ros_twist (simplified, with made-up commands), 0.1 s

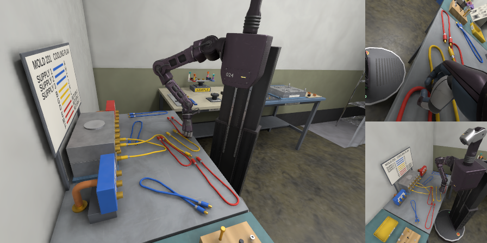R 99 -230 11, -18 -11 -98, 73 65 -21, 5, tips 14 25 90, 15 49 91, 6 37 58, -8 35 49, -18 34 46. Base. Camera 913 235 572, -76 -48 -44, -56 82 7

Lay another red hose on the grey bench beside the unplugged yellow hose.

twist: {linear: {x: 0.001, y: 0.001, z: 0.007}, angular: {x: 0.00, y: 0.00, z: 0.00}}
gripper: {position: 0.017}
thumb: {thumb_x: 0.000, thumb_y: 0.000, thumb_z: 0.000}
index: {index_x: 0.000, index_y: 0.000, index_z: 0.000}
middle: {middle_x: 0.000, middle_y: 0.000, middle_z: 0.000}
ring: {ring_x: 0.000, ring_y: 0.000, ring_z: 0.000}
little: {little_x: 0.000, little_y: 0.000, little_z: 0.000}
cmd_vel: {linear: {x: 0.000, y: 0.000}, angular: {z: 0.00}}
